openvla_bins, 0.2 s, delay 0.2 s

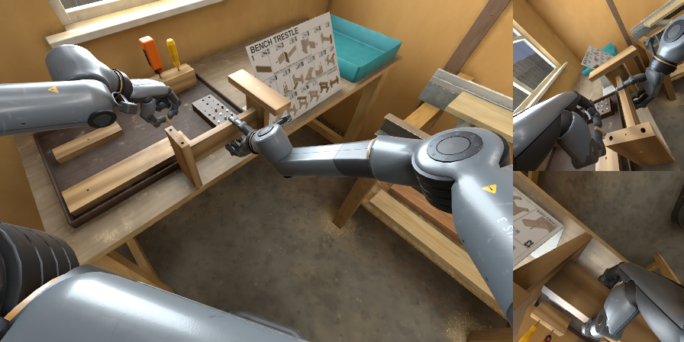R -72 -131 742, -65 -60 47, 2 60 80, 63, tips 17 8 124, 27 87 125, 6 87 124, -16 88 121. L -230 -133 604, 3 53 85, -49 75 -45, 0, tips 17 -36 107, 25 -55 108, 6 -45 63, -13 -42 57. Base. Camera 1465, 0 -60 -80

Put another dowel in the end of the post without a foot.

128 128 128 128 128 128 129 128 128 128 128 128 128 128 128 128 128 128 128 128 128 128 128 128 128 0 128 128 128 128 128 128 128 128 128 128 128 128 128 128 128
